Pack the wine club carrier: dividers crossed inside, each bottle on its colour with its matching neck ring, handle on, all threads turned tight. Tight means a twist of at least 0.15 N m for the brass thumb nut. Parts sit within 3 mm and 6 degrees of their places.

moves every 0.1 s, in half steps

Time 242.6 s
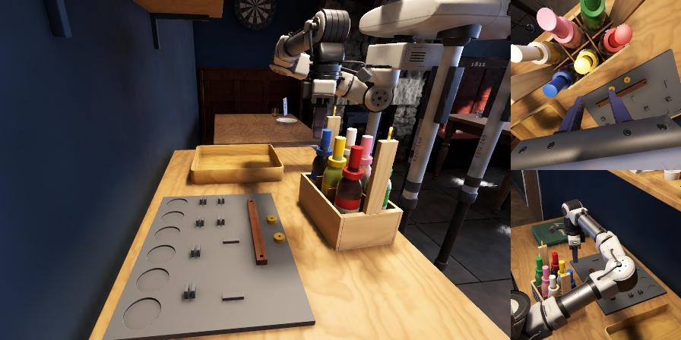C524 R541548401500600500478500403044e529504489

R451548507501540502500
R455552503501540502500e495514510
R456554503500540500500e495514510
R458556500500540500500e494518508
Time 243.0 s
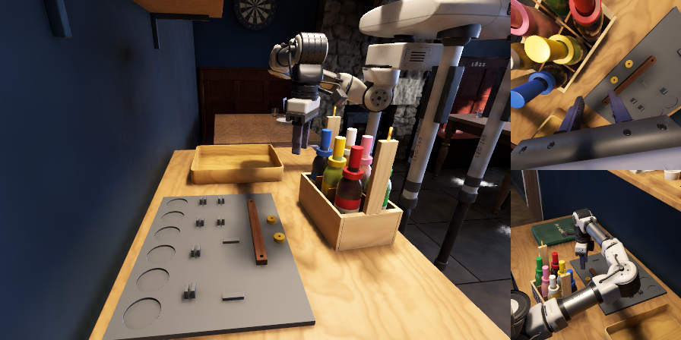C524 R532559402500600500450500413044e527508492

R458556500500538500500e494522506
R459556498500538500500e494522502
R459556498500540500500e494522502
R459556498498540501500e495520498
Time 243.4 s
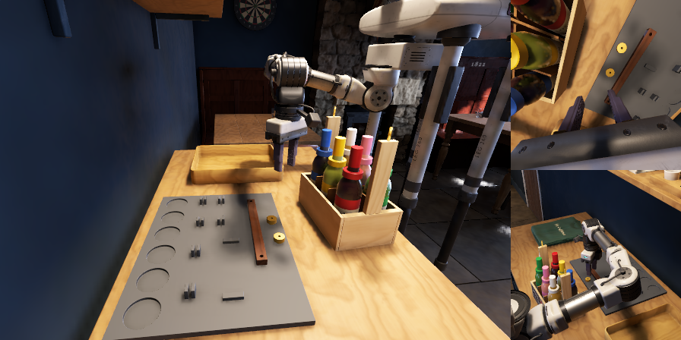C524 R523571401501600500428501431044e526513492

R459556498499540503500e495524498
R459556498501540502500e495526491
R463556496500538500500e495528491
R462556494500538500500e495528493
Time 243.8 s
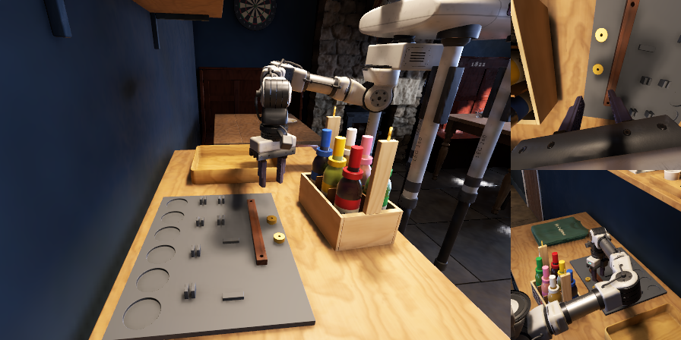C524 R515582401500600500411500454044e525518491

R461556492498540501500e495528487
R460556495500540500500e497524484
R464550494500536500500e497526486
R470544494501530502500e499524490
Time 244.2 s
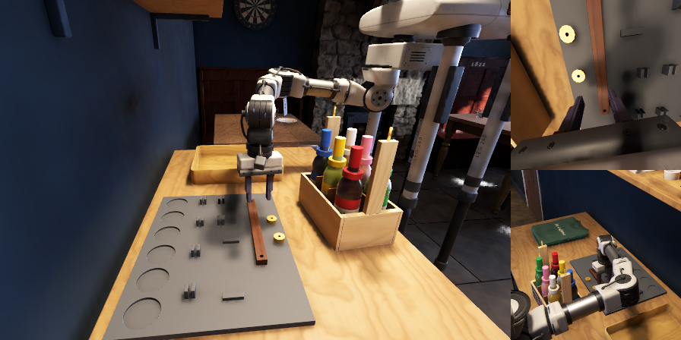C524 R507593399500600500402501480044e524524488

R479532495499522503500
R487518498498514501500
R492506501
R496502499
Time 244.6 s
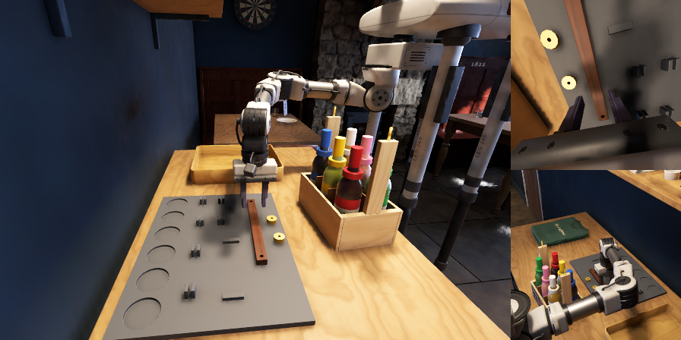C524 R504597399500600500401500489044e524526487

hold
R502500499
hold
hold
hold
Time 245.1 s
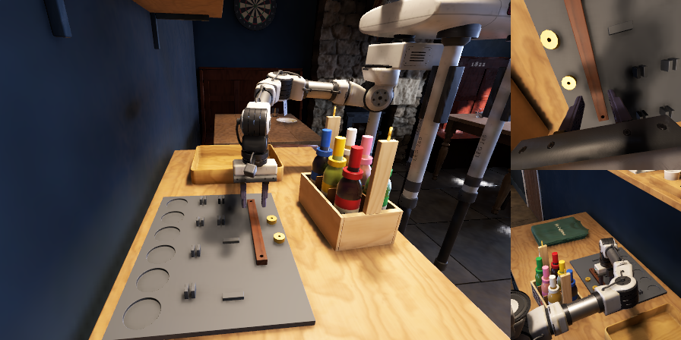C524 R504597399500600500401500489044e524527487

R498510501
R498522501
R498534501502500499500
R500536500
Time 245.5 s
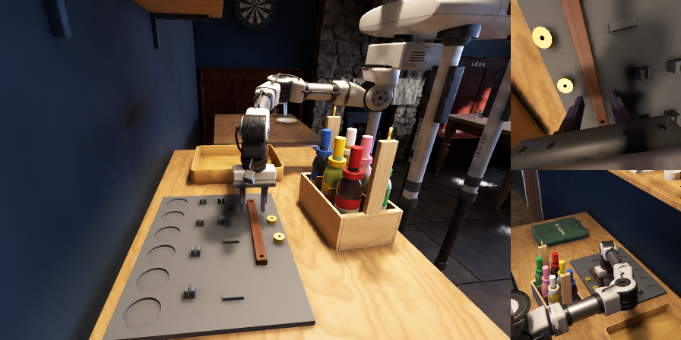C524 R504602399500600500401500489044e524529487

R500528500
R500518500e499502498
R500508500
hold
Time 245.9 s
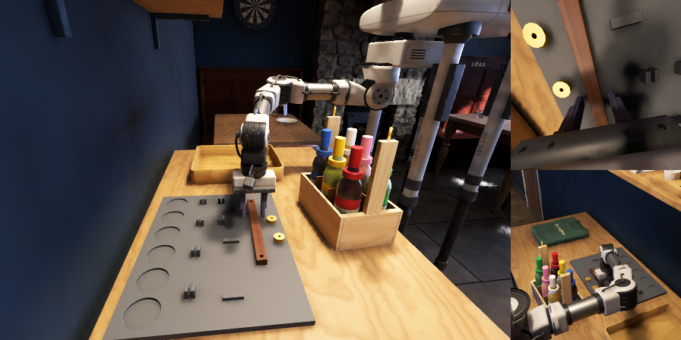C524 R504606399500600501401500489044e524530486

hold
R500500500500500500460
R500500500500500500460
R500500500500500500460
hold
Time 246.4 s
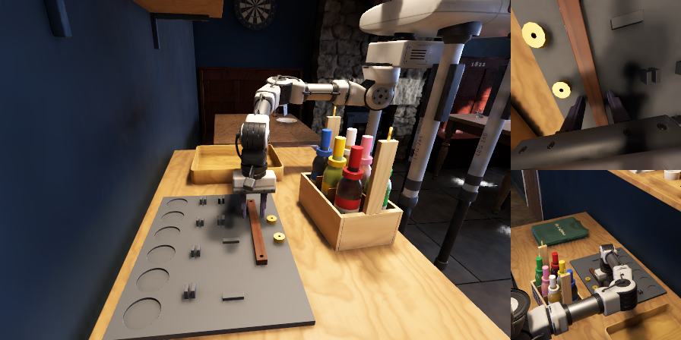C524 R504606399500600501401500489033e524530486

R500500500500500500467
hold
hold
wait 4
R500476500
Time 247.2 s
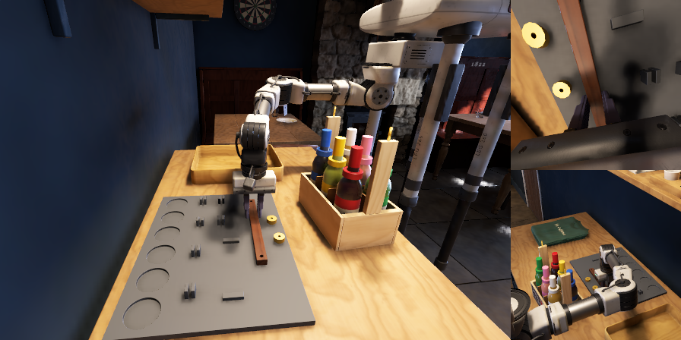C524 R504605399500600501401500489023e524530486

R504454501
R517432505
R531418510e503450520
R544408516e505442526
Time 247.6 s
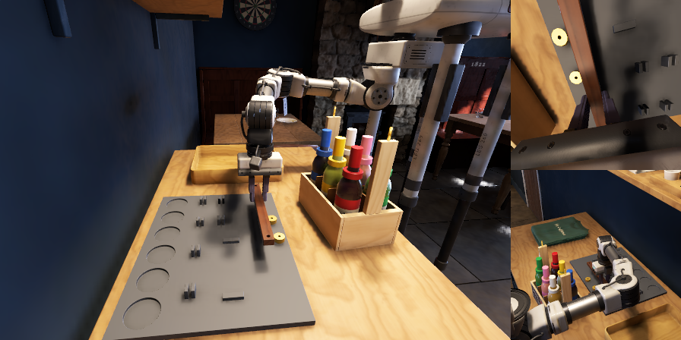C524 R508590400500600500401500489023e524524489

R555404517500498500500e506444530
R562406518e507448527
R562408518e511448524
R564408518499498498500e512448521
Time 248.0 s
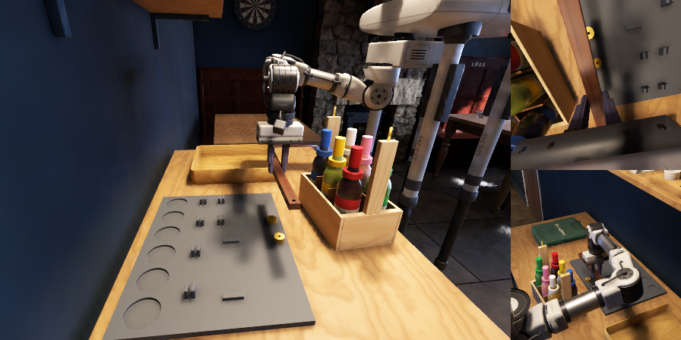C524 R521571404499600500401499488023e526512494

R564406518499496498500e515448518
R564406518e516450516
R565408517502496499500e517452513
R567410516502496499500e519452510
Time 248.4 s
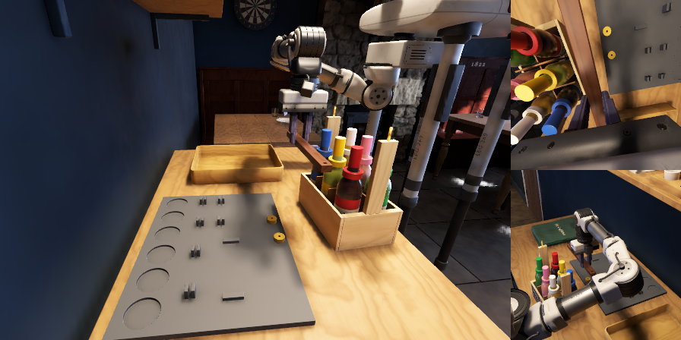C524 R534551408499600500401499485023e529501498

R570412518500496500500e516458509
R574416518499496498500e507484502
R579424521499496498500e504488499
R581436520501496497500e509478497
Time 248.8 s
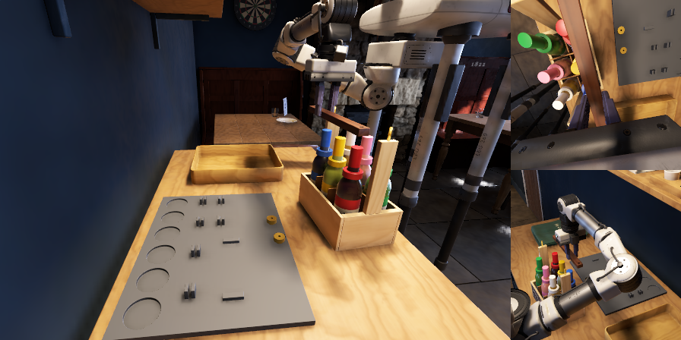C524 R550534412500600500402500482023e532496499

R581448520502496499500e514468497
R571466515500496500500e511476496
R553484511e508486497
R527500505e502496499
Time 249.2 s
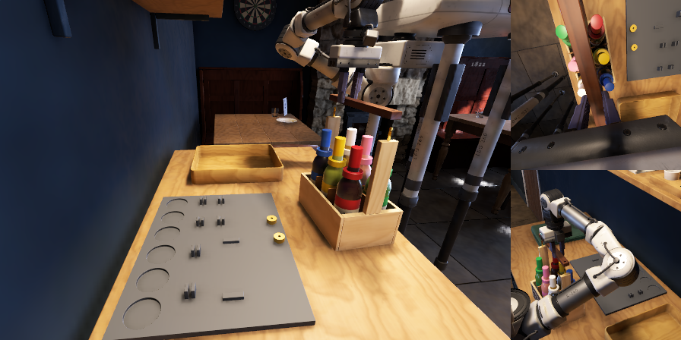C524 R563528416499600500402499480023e534490499

R509510501e498502501
R503510501
hold
hold
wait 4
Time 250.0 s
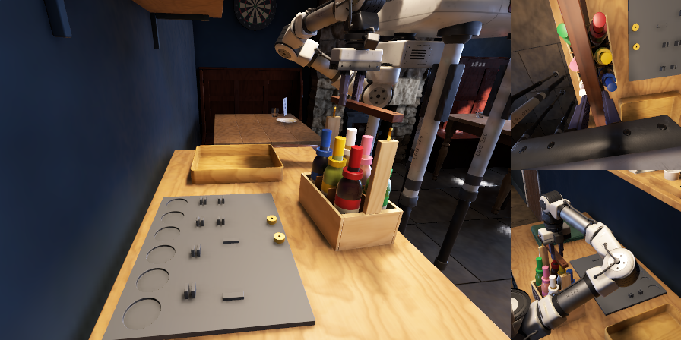C524 R564530416500600500402500480023e534491499

hold
hold
R499502498
R499504498
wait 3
R500502500
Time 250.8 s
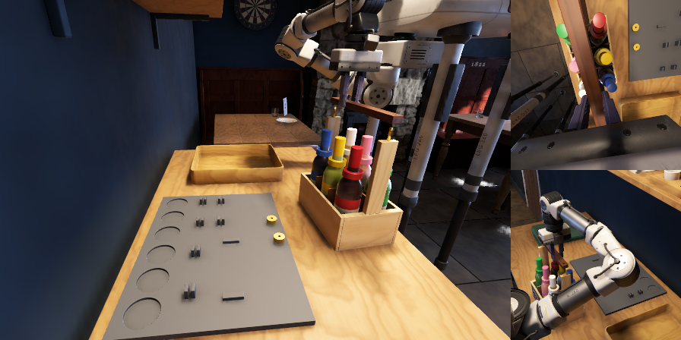C524 R564530416500600500402500480023e534491499

R500504500497500499500
R500508500
R498510501497498499500
R500510500497498499500
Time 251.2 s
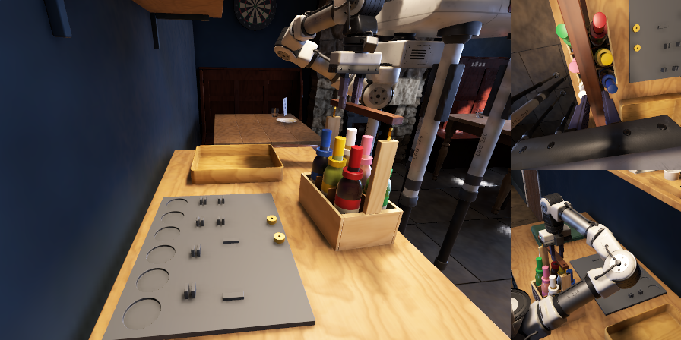C524 R564532415500600499402500479023e533492500

R500510500
R500510500
R500512500
R500510500
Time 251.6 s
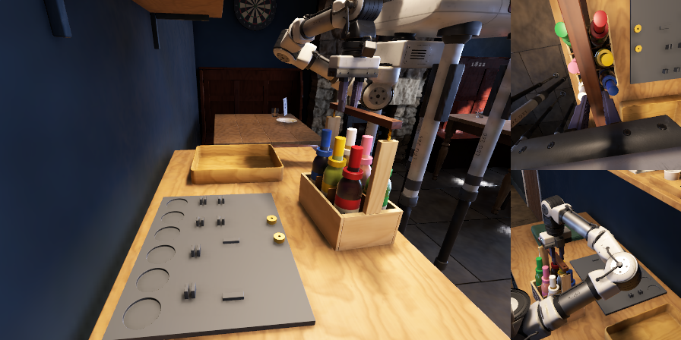C524 R564534416501600498402500479023e532494500

R500510500
R500510500
R500510500
R500510500
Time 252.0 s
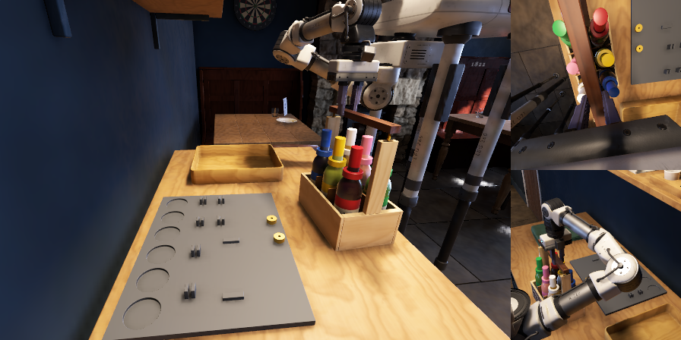C524 R564536416501600498402500479023e532495500

R500510500
R500510500
R500510500
R500510500
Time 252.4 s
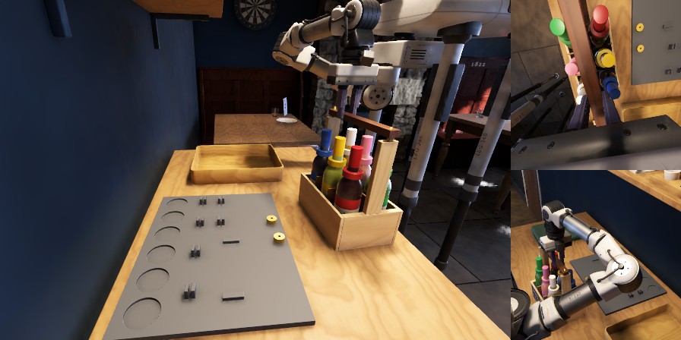C524 R564539416501600498402500479023e532496500

R500510500
R500510500
R500510500e499500504
R500498500
